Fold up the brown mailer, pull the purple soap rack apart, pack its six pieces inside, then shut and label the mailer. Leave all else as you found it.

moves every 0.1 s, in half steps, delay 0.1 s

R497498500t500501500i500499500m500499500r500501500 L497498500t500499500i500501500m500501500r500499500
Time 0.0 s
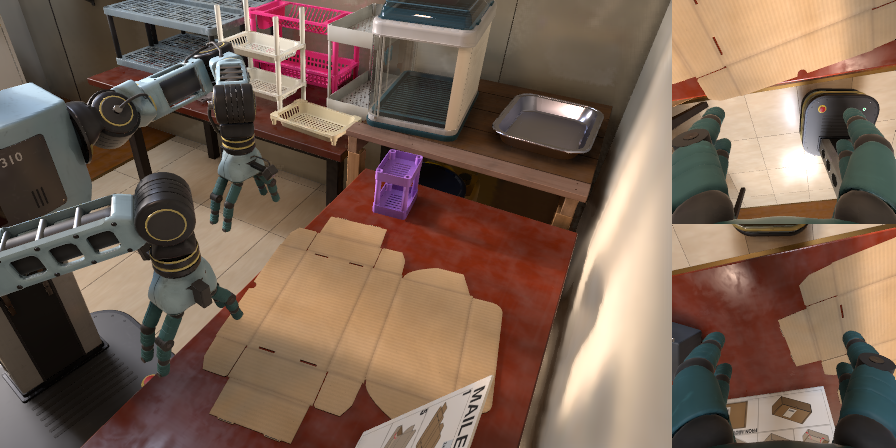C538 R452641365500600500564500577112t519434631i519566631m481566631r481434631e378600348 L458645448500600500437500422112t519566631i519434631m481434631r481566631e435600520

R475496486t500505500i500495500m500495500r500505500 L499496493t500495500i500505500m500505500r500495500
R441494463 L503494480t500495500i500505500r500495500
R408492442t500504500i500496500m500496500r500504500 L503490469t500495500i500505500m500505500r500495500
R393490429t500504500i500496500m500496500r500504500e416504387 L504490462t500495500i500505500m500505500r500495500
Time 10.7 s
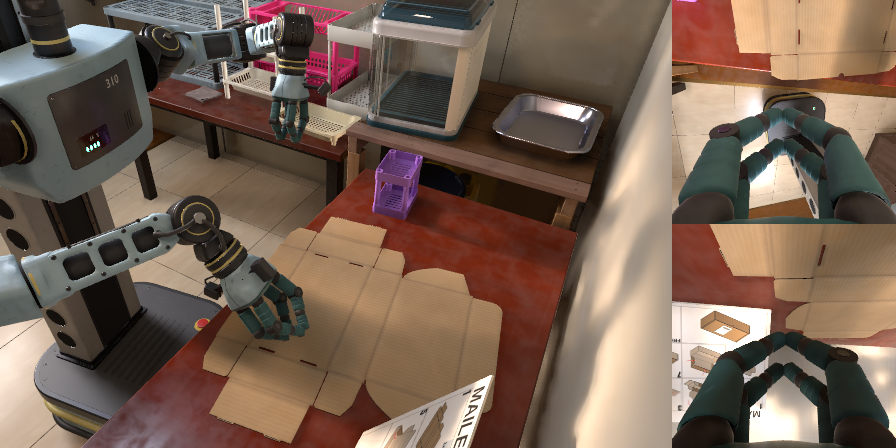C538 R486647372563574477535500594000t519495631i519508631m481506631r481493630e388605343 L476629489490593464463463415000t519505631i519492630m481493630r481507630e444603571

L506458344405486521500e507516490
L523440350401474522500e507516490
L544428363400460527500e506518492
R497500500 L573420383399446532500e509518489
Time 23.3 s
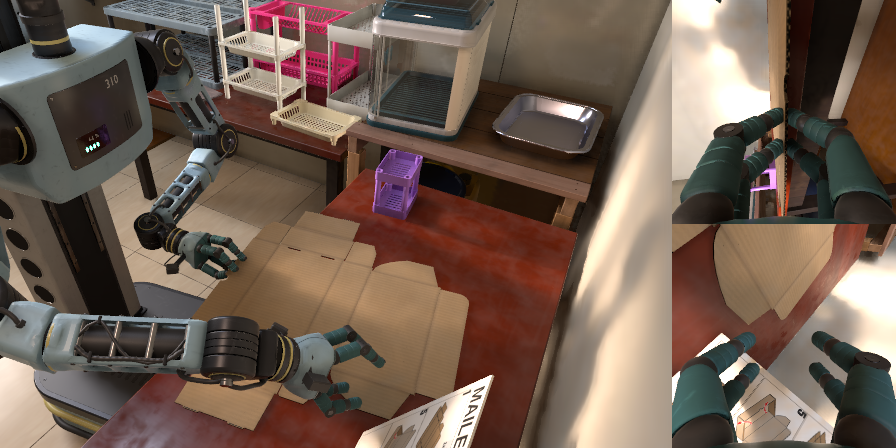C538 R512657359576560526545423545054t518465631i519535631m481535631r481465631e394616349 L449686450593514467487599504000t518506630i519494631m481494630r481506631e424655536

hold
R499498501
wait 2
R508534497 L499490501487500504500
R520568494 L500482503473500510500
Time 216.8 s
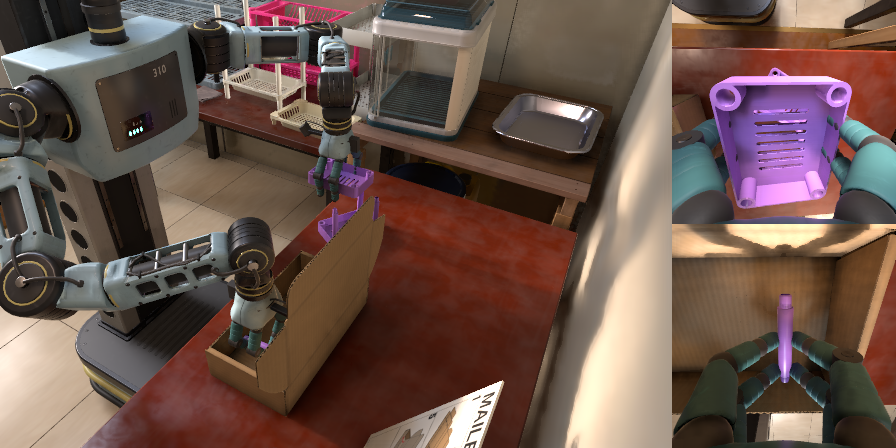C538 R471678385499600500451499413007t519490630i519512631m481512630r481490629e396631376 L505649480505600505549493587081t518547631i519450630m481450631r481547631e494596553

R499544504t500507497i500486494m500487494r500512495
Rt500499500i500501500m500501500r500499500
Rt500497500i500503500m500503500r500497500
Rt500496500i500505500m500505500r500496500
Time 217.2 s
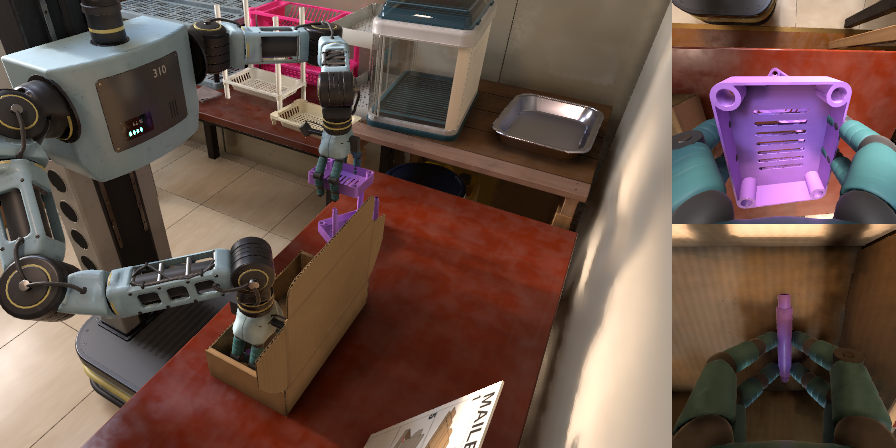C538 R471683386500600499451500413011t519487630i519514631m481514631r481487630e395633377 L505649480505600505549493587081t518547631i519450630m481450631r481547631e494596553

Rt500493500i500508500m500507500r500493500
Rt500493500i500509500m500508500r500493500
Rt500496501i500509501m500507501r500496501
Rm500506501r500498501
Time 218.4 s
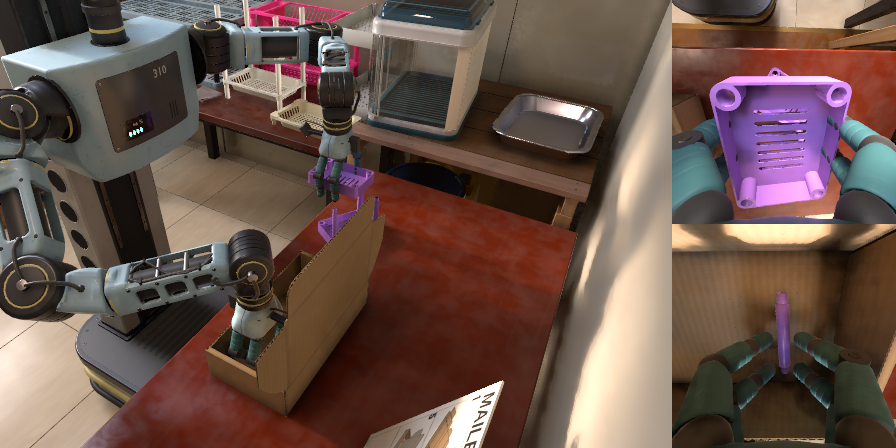C538 R471677386501600499451500413022t519480631i519519631m481519631r481481630e395632376 L505649480505600506549493587081t518547631i519450630m481450631r481547631e494596553

R483386506500498500500t500495500e503446466
R475394503500494497500e490434456
R453418498497482492500e458442452
R434442493497472486500e425456453
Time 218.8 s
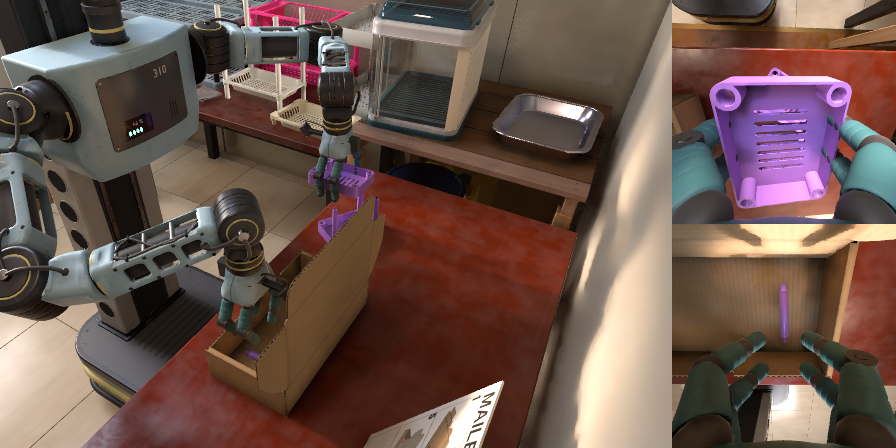C538 R467658386503600499454500411034t519475631i519525631m481525631r481475631e393622369 L505649480505600505549493587081t518547631i519450630m481450631r481547631e494596553

R419460490496466482500e400468459
R414470490496464482500e390468466
R414472490493464482500
R418472488492466483500
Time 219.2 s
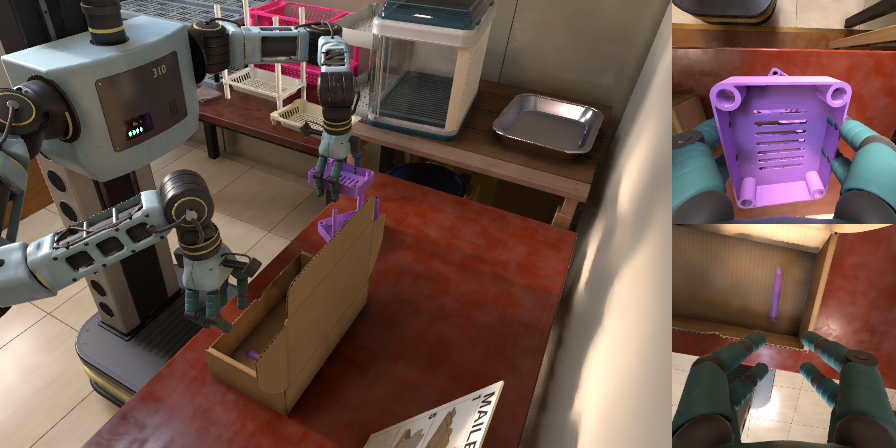C538 R454652385515599497473501404034t519475631i519525631m481525631r481475631e375616363 L505649480505600505549493587081t518547631i519450630m481450631r481547631e494596553

R442480493494474489500
R467488496497486494500
R489496500
hold
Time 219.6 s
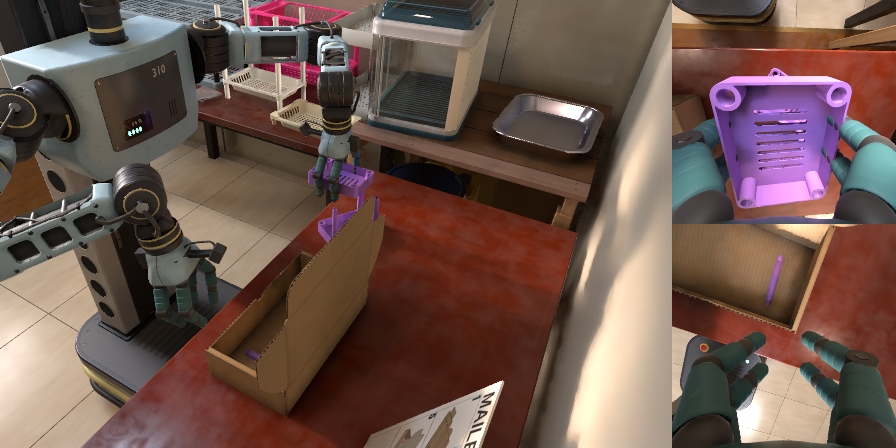C538 R447649384521598496483500401034t519475631i519525631m481525631r481475631e365611361 L505649480505600505549493587081t518547631i519450630m481450631r481547631e494596553

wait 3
R499500501
hold
hold
L485508462
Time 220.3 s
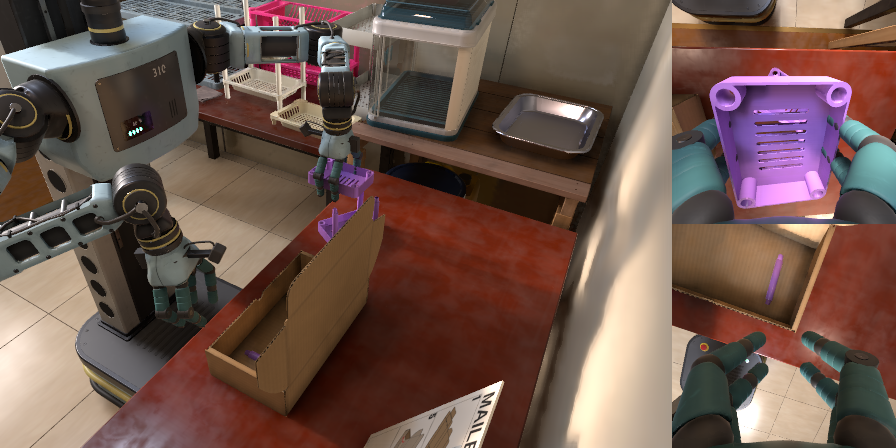C538 R447649384521598496483500401034t519475631i519525631m481525631r481475631e365611361 L505649480505600506549493587081t518547631i519450630m481450631r481547631e494596553

L472516421e521504419
R499500501 L461522387
L457522377
L454522377
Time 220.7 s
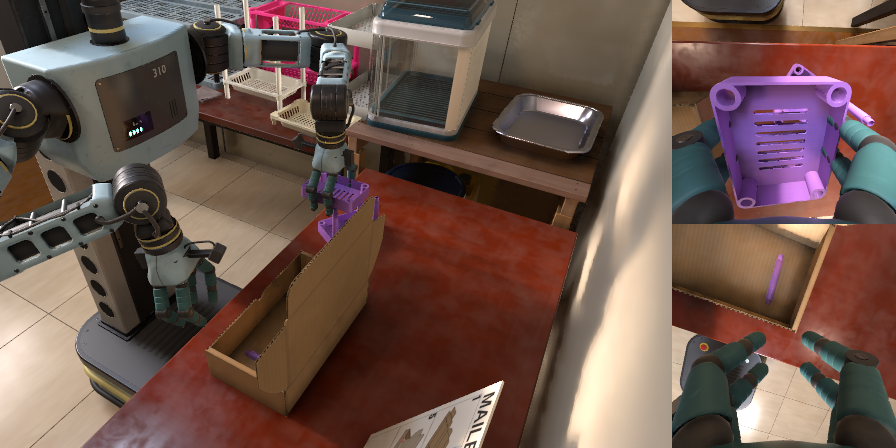C538 R447649384521598496483500401034t519475631i519525631m481525631r481475631e365611361 L500652464505600506549492587081t518547631i519450630m481450631r481547631e497597538

L454522377
L454524377
L454524377
L454524377e469508375
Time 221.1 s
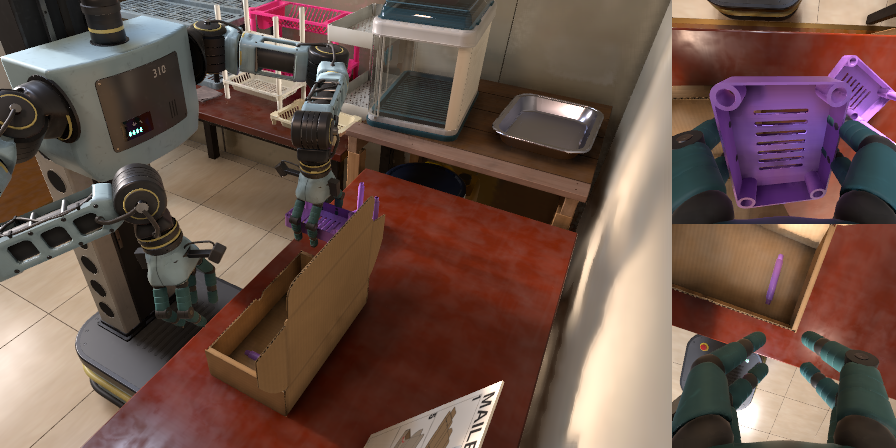C538 R447649384521598496483500401034t519475631i519525631m481525631r481475631e365611361 L493656443505600507549492587081t518547631i519450630m481450631r481547631e496600516

L459524377
L478526375
L498532381
L509556407493500501500
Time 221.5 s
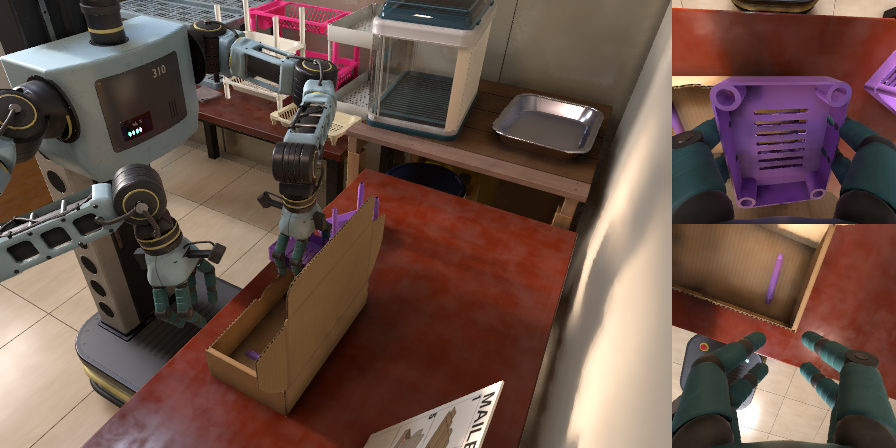C538 R447649384521598496483500401034t519475631i519525631m481525631r481475631e365611361 L488660425505600507549491587080t518547631i519450630m481450631r481547631e491601500

L510580439489500506500
L506594472487502507500
L501590490489502508500
L499576499
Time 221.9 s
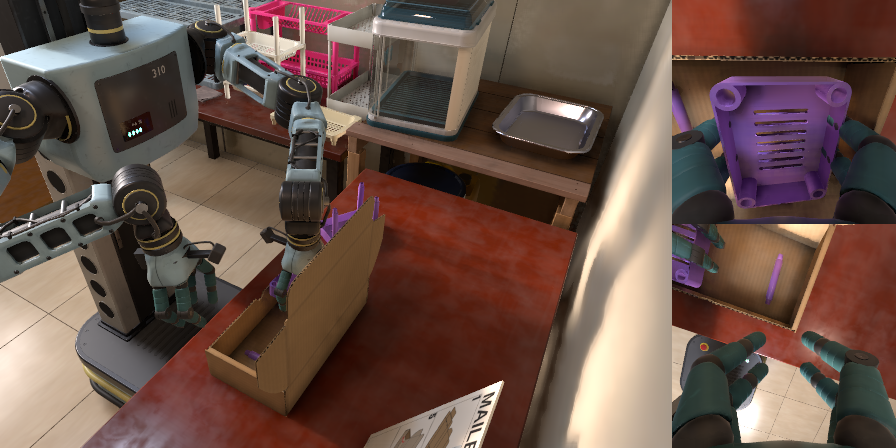C538 R447649384521598496483500401034t519475631i519525631m481525631r481475631e365611361 L490673414501600503549497587081t518547631i519450630m481450631r481547631e482607489

L499560501494500503500t500473497i500544493m500544493r500458492
L500536503t500491500i500516501m500515501r500485500
Lt500501500i500499500m500499500r500501500
Lt500503500i500497500m500497500r500503500
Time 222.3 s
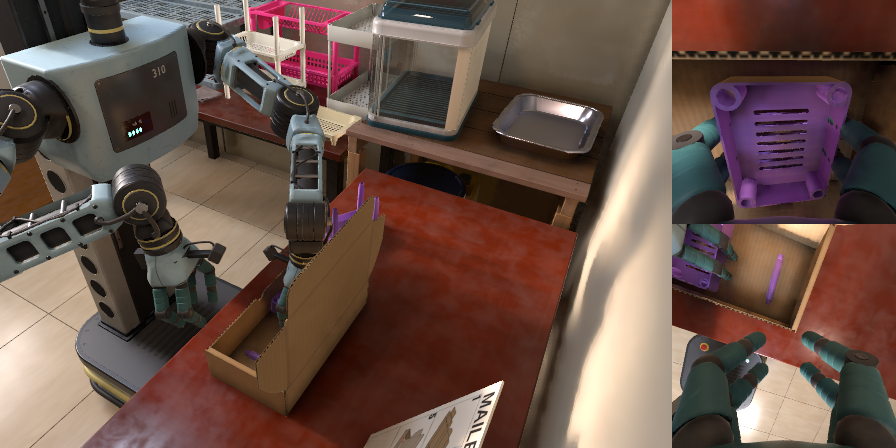C538 R447649384521598496483500401034t519475631i519525631m481525631r481475631e365611361 L489683414499600501549500587083t518548630i519449630m481449631r481548631e480612489

Lt500504500i500496500m500496500r500504500
hold
hold
Lt500502500i500501500m500501500
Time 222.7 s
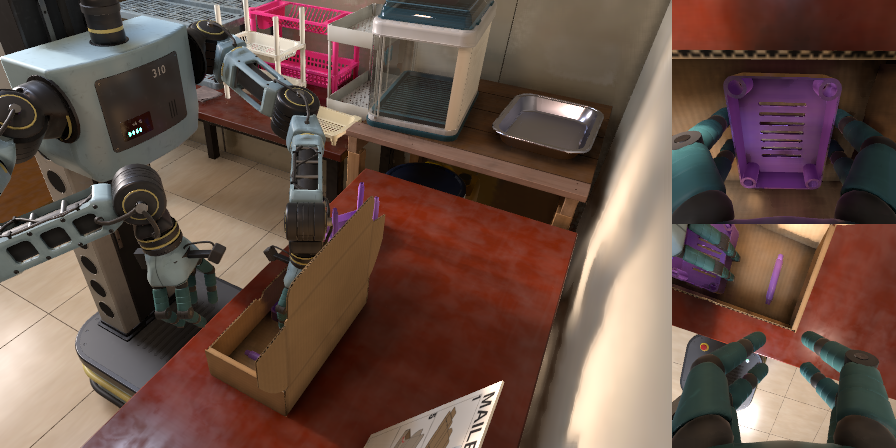C538 R447649384521598496483500401034t519475631i519525631m481525631r481475631e365611361 L490683414499600500549500587092t518553630i519445630m481444631r481552631e480613489

Lm500503500r500501500
Lt500501501i500502501
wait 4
Lt500504500i500496500m500496500r500505500
hold
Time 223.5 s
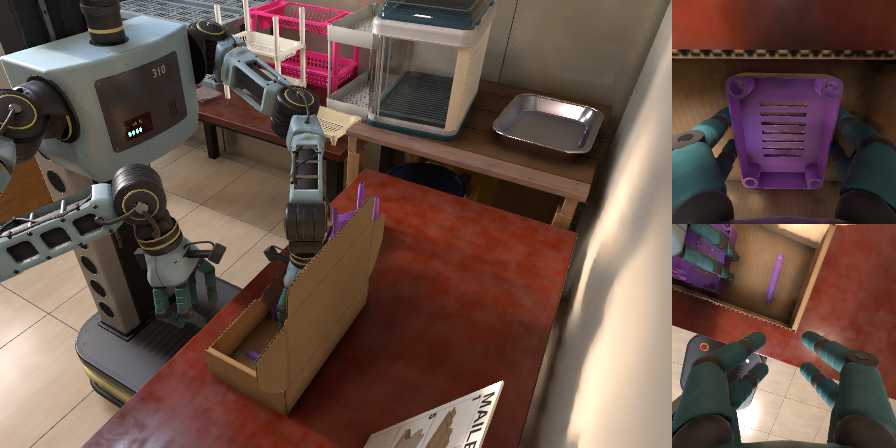C538 R447649384521598496483500401034t519475631i519525631m481525631r481475631e365611361 L490683414499600500549500587091t518554631i519446631m481446631r481553631e480613489

hold
hold
L499494501
L499466501
L499430501t501506500i500494500m500494500r500506500e516466504
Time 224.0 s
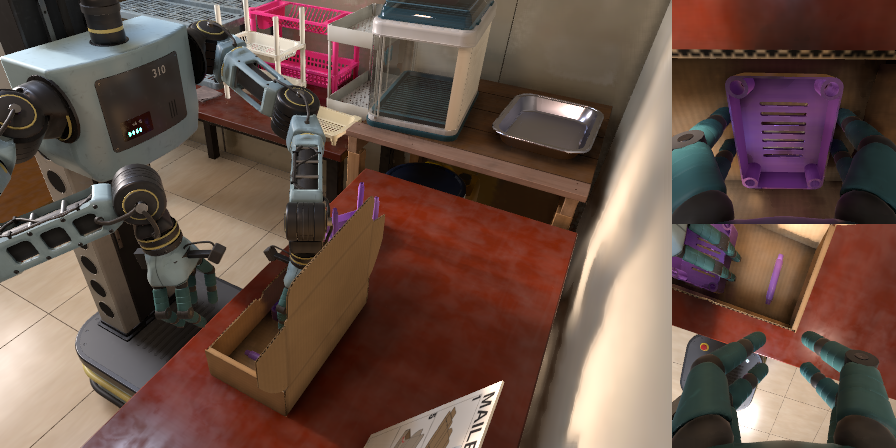C538 R447649384521598496483500401034t519475631i519525631m481525631r481475631e365611361 L490683414499600500549500587099t518558631i519443631m481443631r481557631e480613489

L499394504t501508500i500491500m500491500r500509500e524446510
L497376508
L496378527t500503500
L496392552
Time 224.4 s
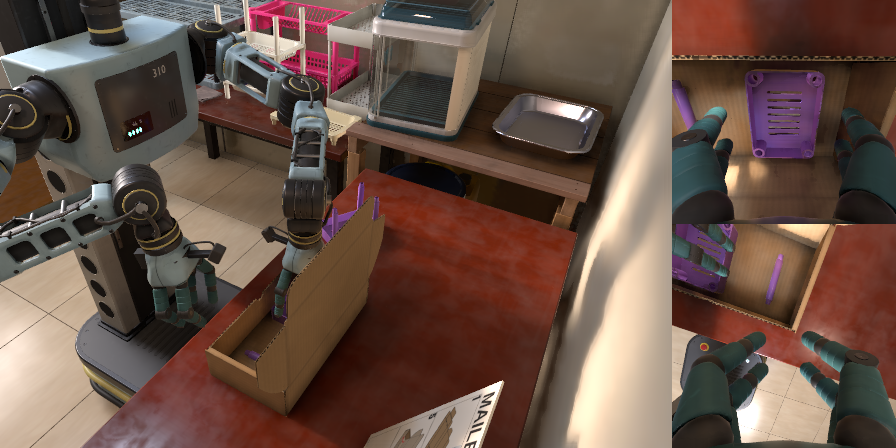C538 R447649384521598496483500401034t519475631i519525631m481525631r481475631e365611361 L489668415500600500549500587112t519565631i519435631m481435631r481565631e484605491

L497416588
L497436616
L500448633e548482622
L500456636501498501500e538480626
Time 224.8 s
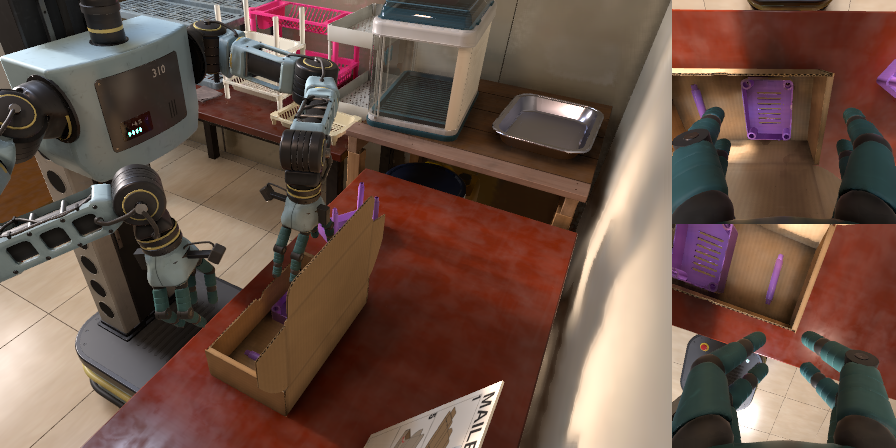C538 R447649384521598496483500401034t519475631i519525631m481525631r481475631e365611361 L489653426500600499549501587112t519566631i519434631m481434631r481566631e492600503

L507466626503490503500e525486616
L517476608503478503500
L525488588504466501500
L534496574504456501500
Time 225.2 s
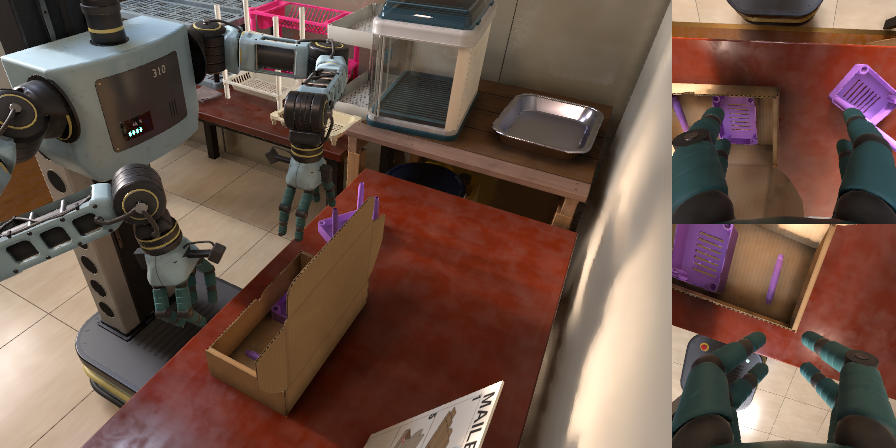C538 R447649384521598496483500401034t519475631i519525631m481525631r481475631e365611361 L491646449500600499543501590112t519566631i519434631m481434631r481566631e498597527

L538500567504452501500
L539502562501450501500
L539502562501450501500
L538502564500450500500
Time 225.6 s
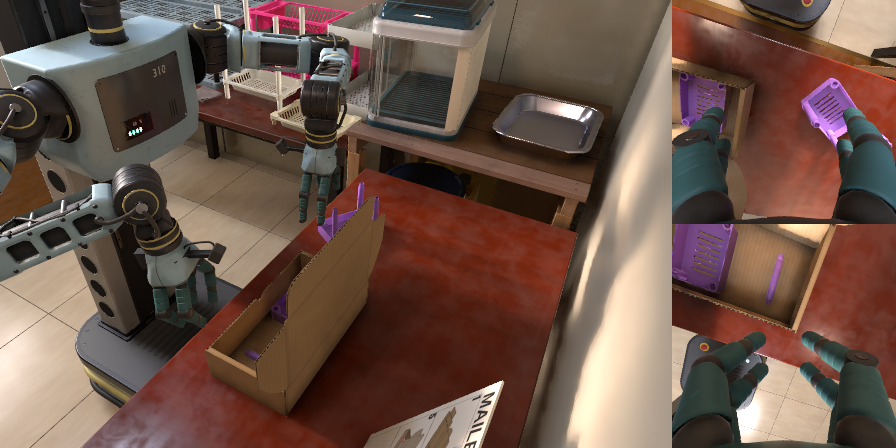C538 R447649384521598496483500401034t519475631i519525631m481525631r481475631e365611361 L496646458500600500520500598112t519566631i519434631m481434631r481566631e497598535

L538502564501450501500
L539502562500452500500
L539502562503452500500
L539502562501450499500
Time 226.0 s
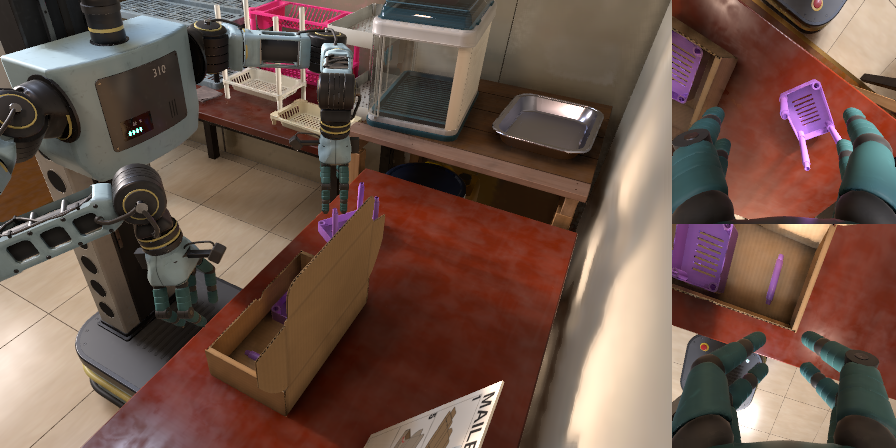C538 R447649384521598496483500401034t519475631i519525631m481525631r481475631e365611361 L504647470499600499488501599112t519566631i519434631m481434631r481566631e495598547

L538502561501450499500
L535500558500454500500e484494547
R499498501 L525500543500468500500e490492527
hold
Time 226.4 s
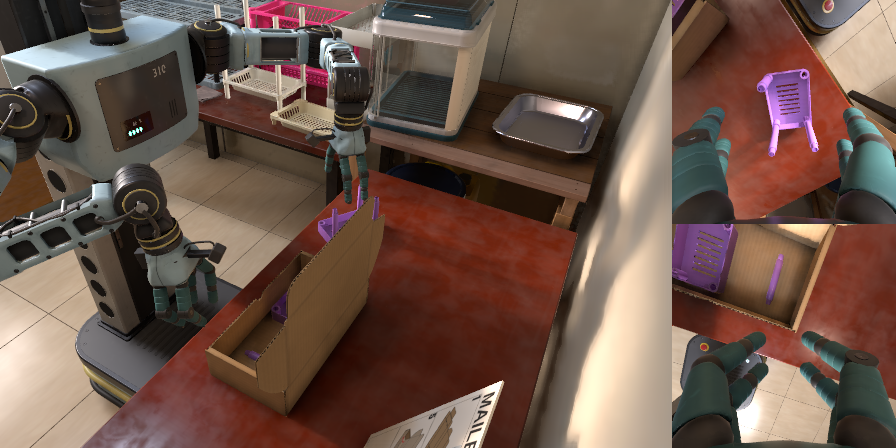C538 R447649384521598496483500401034t519475631i519525631m481525631r481475631e365611361 L510647479499600500463500593112t519566631i519434631m481434631r481566631e493598554

L504500507501494499500
hold
hold
L499498501500500500500
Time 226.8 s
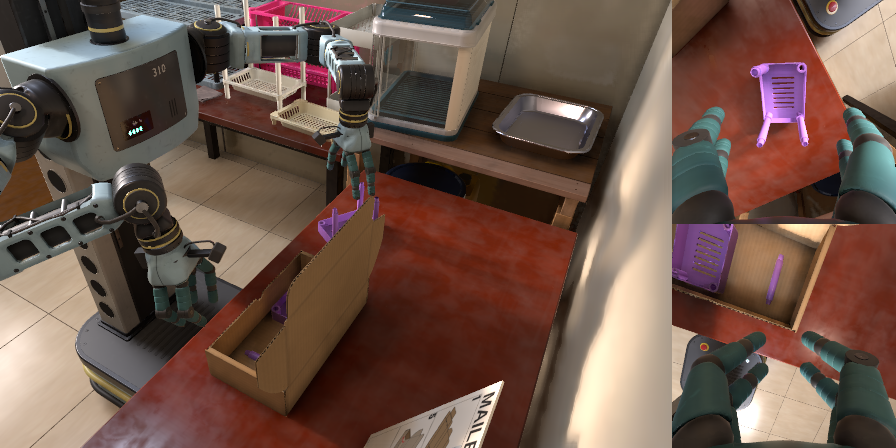C538 R447649384521598496483500401034t519475631i519525631m481525631r481475631e365611361 L511647482500600500456500590112t519566631i519434631m481434631r481566631e493597556

hold
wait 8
L499542499500498500500
L499584499500496500500
L497614500
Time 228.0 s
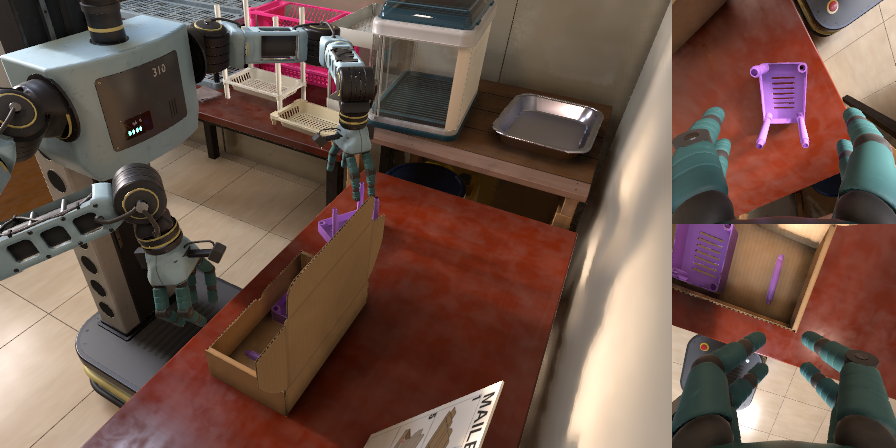C538 R447649384521598496483500401034t519475631i519525631m481525631r481475631e365611361 L511652481499600500456500590112t519566631i519434631m481434631r481566631e492599555

L497616500
L496612501
L496606501e499530490
L497592503
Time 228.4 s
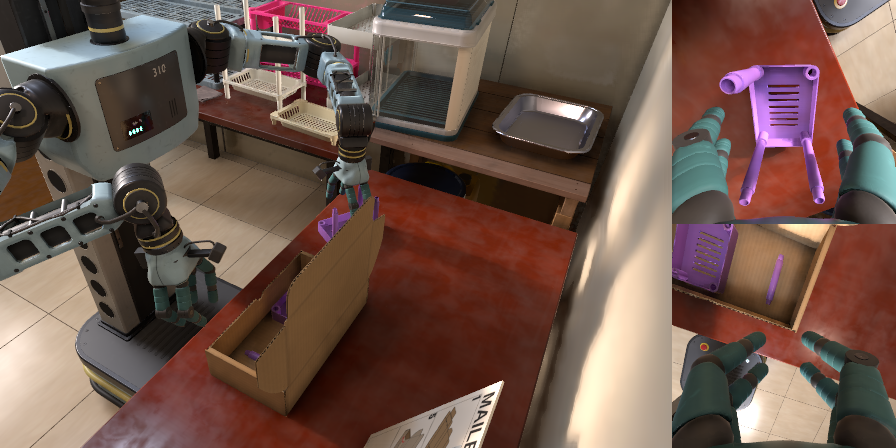C538 R447649384521598496483500401034t519475631i519525631m481525631r481475631e365611361 L511669481499600500455499589112t519566631i519434631m481434631r481566631e492604555

L499572501
L499544501
hold
hold
